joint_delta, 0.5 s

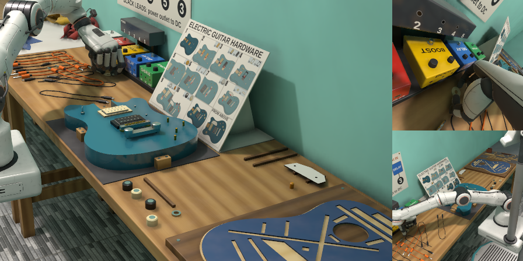R joints -57 63 38 -74 115 76, 567 521 798, 2 -2 -100, 57 -82 3, 12, tips 25 43 154, 25 89 156, 9 63 91, -14 59 82, -31 59 74. Torso joints 381. Base. Camera -66 -1515 1520, 40 82 -41, 90 -43 2

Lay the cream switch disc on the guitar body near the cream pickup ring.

R500487478475543456488t501504499i501496499m500500500r500500500l501500500 B500500500
